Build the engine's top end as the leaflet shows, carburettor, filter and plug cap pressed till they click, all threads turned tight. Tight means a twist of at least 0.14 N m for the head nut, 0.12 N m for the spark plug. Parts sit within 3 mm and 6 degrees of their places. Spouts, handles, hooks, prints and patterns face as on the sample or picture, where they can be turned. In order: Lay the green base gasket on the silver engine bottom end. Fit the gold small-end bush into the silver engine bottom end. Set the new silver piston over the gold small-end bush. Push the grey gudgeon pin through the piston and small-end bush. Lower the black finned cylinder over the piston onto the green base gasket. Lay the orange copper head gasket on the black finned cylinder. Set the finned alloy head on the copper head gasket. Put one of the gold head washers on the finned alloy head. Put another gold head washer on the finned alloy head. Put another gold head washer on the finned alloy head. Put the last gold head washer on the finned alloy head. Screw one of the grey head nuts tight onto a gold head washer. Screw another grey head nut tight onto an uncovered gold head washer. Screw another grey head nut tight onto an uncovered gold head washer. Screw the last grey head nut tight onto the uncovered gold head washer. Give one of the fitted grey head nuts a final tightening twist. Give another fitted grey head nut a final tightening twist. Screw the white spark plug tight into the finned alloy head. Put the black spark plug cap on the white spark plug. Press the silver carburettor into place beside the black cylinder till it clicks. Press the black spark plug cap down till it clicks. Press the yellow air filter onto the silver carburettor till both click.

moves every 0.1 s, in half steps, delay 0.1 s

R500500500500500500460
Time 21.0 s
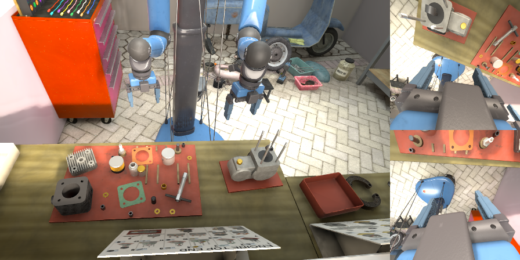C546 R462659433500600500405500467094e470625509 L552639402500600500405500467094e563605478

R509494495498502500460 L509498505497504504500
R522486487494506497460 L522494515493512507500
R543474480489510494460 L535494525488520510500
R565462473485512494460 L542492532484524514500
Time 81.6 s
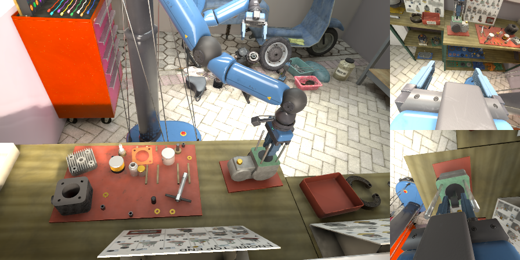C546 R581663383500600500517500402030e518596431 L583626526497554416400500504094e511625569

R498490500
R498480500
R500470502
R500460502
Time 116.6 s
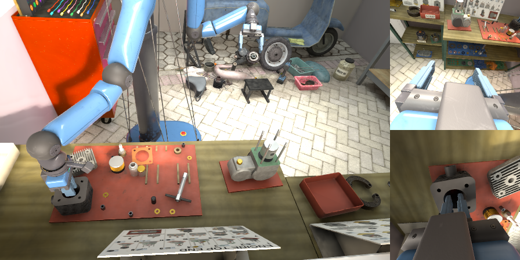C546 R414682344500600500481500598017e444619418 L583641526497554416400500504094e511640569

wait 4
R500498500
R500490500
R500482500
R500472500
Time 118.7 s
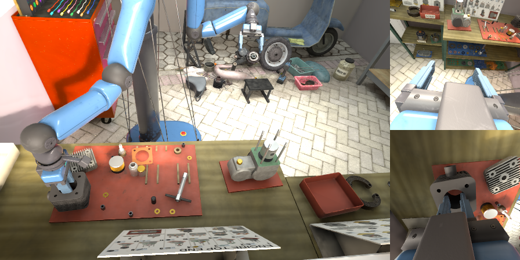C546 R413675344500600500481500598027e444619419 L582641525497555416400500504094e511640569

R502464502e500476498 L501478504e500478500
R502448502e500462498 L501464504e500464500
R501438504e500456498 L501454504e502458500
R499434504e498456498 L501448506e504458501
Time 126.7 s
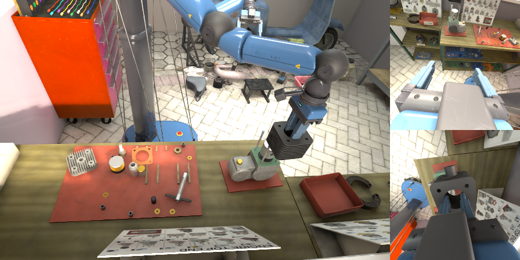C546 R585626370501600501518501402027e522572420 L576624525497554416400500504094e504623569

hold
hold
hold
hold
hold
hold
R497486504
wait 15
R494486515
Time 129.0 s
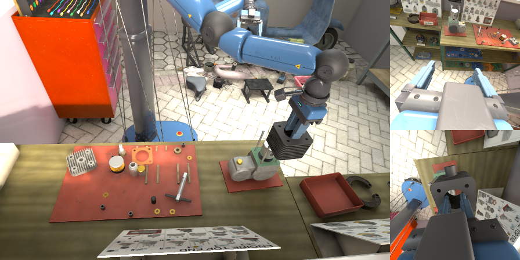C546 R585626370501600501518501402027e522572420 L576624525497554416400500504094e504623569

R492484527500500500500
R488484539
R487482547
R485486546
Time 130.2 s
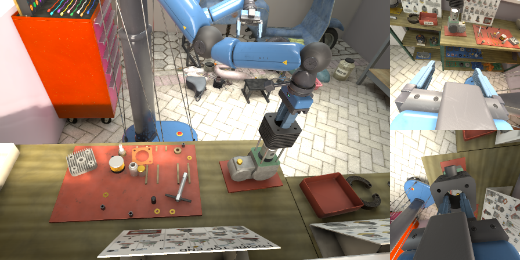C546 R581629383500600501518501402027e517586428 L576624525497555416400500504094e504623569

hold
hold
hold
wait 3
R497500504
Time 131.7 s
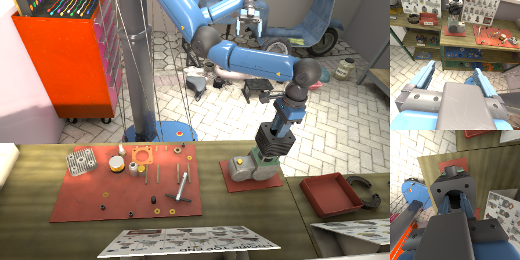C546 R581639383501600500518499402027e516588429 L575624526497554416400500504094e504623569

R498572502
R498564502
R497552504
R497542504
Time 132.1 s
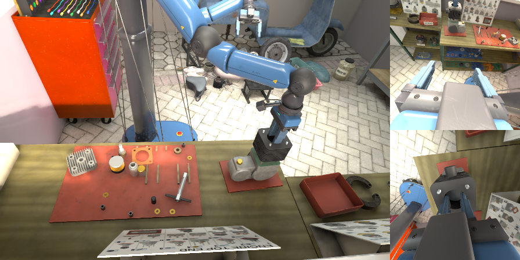C546 R581648383501600500518500402027e516588429 L575624526497554416400500504094e504623569

R495538503
R495540503
R497542504
hold
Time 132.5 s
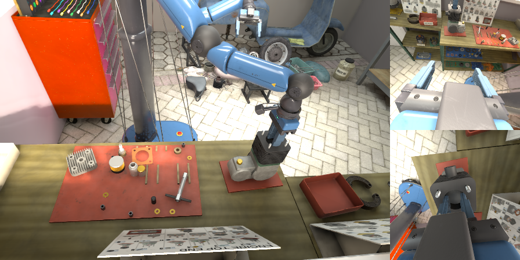C546 R581651383501600499518499402027e517587429 L575624526497554416400500504094e504623569

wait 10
R497528506
R499528506
R497528504
R494528501
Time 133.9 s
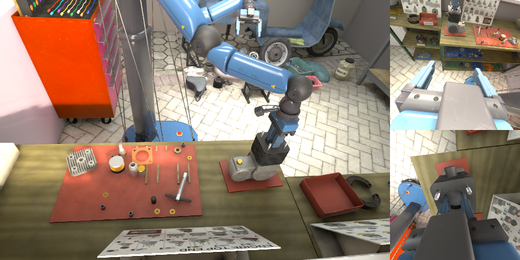C546 R581653383501600499518499402027e517587429 L575624526497554416400500504094e504623569

hold
R497526504
hold
hold
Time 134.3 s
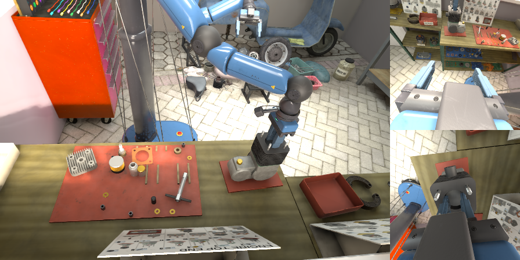C546 R581653383501600499518499402027e517587429 L575624526497554416400500504094e504623569

hold
hold
R497526504
R497528504
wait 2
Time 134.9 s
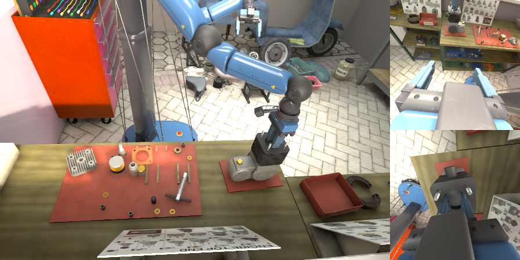C546 R581653383501600499518499402027e517587429 L575624526497554416400500504094e504623569

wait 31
R497520504
R497510504
R497500504502500498500
R497492504
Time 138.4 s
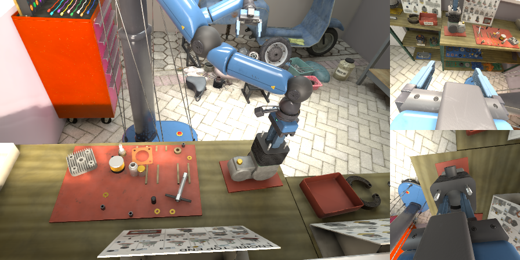C546 R581653383501600500518499402027e517588429 L575624525497554416400500504094e504623569

hold
R499496504
R499502504
R499506504
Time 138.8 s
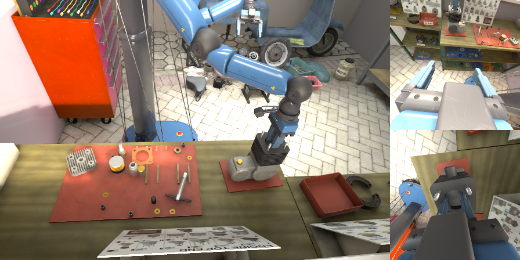C546 R581653383501600500518500402027e516589430 L576624525497554416400500504094e504623569

R497508504
hold
hold
hold
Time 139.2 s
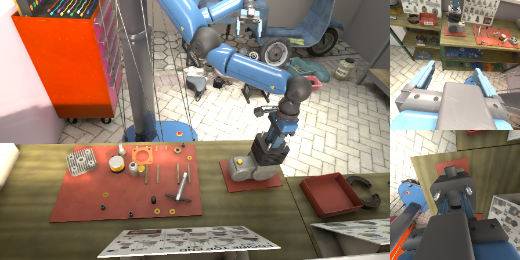C546 R581653383501600499518499402027e516589430 L575624525497554416400500504094e504623569

R497500504
R497494504
R497488504
R497482504
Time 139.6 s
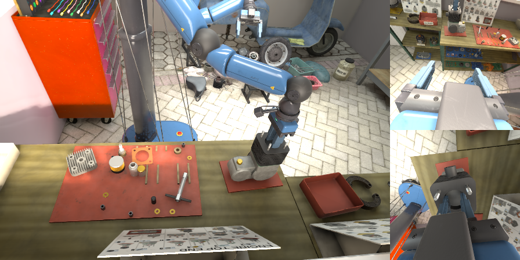C546 R581653383501600500518500402027e516589430 L576624525497554416400500504094e504623569

hold
hold
hold
R500482502
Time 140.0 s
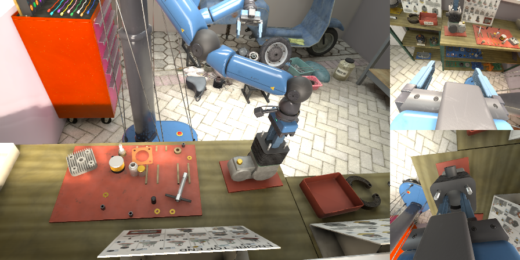C546 R581653383501600501518500402027e515590430 L576624525497555416400500504094e504623569

R500482502
hold
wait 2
R497484504
R497496504
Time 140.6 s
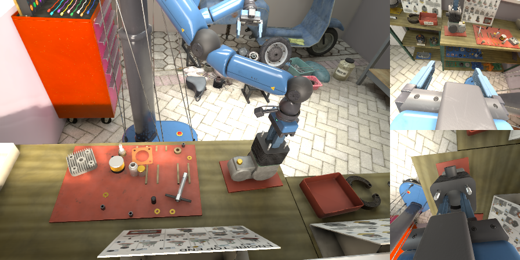C546 R581653383501600501518501402027e516589430 L576624525497555416400500504094e504623569

R497506506500500500490
R497508506500500500490
R497508506502500500490
hold
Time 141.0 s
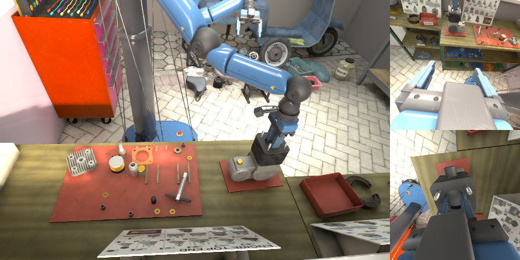C546 R581653383502600500518499402027e516589430 L575624525497554416400500504094e504623569

hold
R495506503502500500504
R496502501500500500500
R498496500
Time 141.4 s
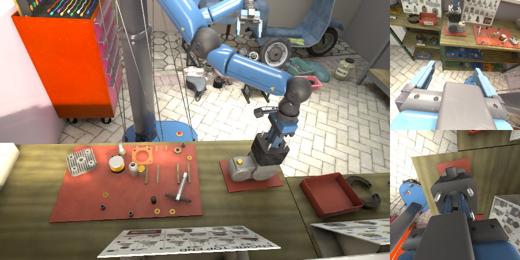C546 R582654383502600501518501402017e516589430 L576624525497554416400500504094e504623569

R498490500500500502500
R498488500
R500490500500502502500
hold
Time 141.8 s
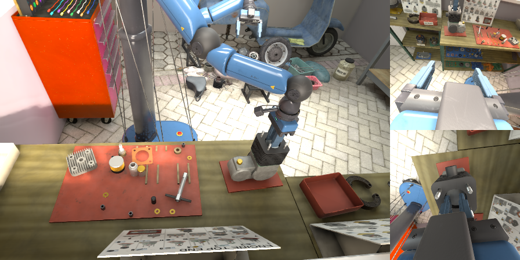C546 R581652383501600500518500402021e516589430 L575624525497554416400500504094e504623569

R500498500500500500537
hold
hold
hold
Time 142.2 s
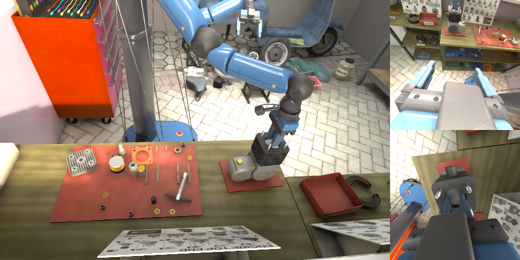C546 R581652383500600500518500402021e516588430 L575624525497554416400500504094e504623569

hold
hold
hold
hold
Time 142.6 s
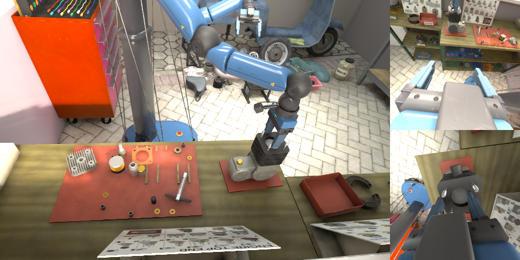C546 R581652386500600502517502402057e516589430 L575624527497554416400500504094e504623569

R503502478
R503506480
R503510480
R503516478
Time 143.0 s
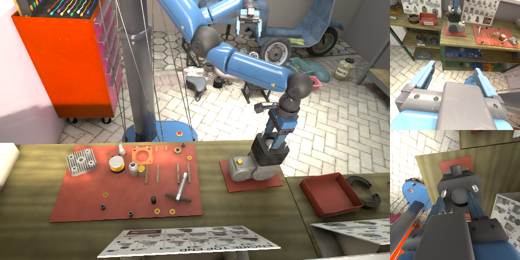C546 R581652386500600502517502401056e516589430 L575624526497554416400500504094e504623569

R503520478
R503524478
R503530478
R503534478
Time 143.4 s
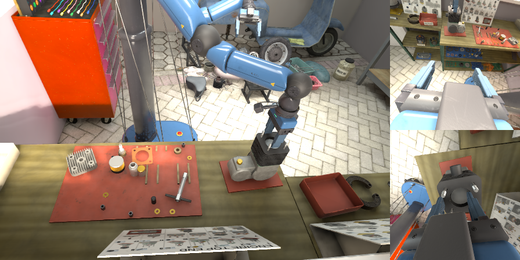C546 R581652386500600501517501401056e517588430 L575623527497554416400500504094e504623569

R501538478
R501542478
R499542478
R499540478
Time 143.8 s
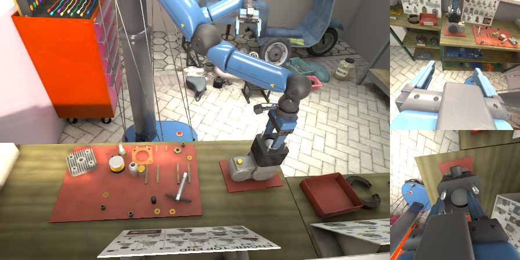C546 R581653386501600502517502401056e517587429 L575624527497554416400500504094e504623569

hold
hold
hold
R498528488
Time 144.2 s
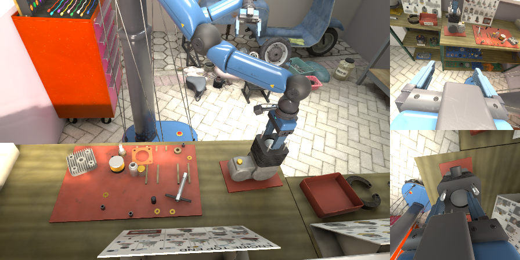C546 R581653386501600502517502401056e517587429 L575623527497554416400500504094e504623569

R499520496
R498510498
R497502495
R496502485
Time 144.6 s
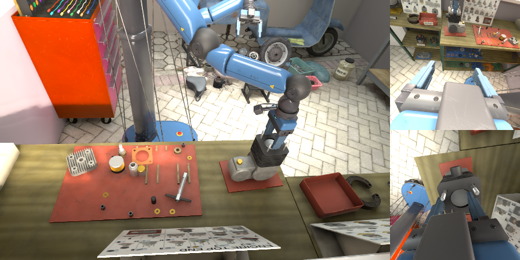C546 R581653386501600501517501401057e516590431 L575624525497554416400500504094e504623568

R497504477
R497508477
R499514478
R499520480
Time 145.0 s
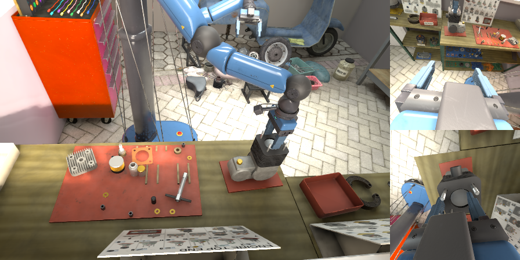C546 R581653386501600502517501402056e516589430 L575624527497554416400500504094e504623569

R499526480
R499532480
R499538480
R497544479
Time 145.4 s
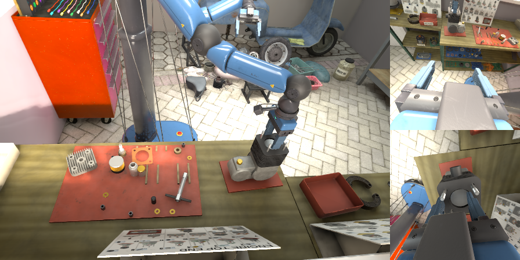C546 R581653386501600501517501402056e517587429 L574623527497554416400500504094e504623569

R497548479
hold
hold
hold
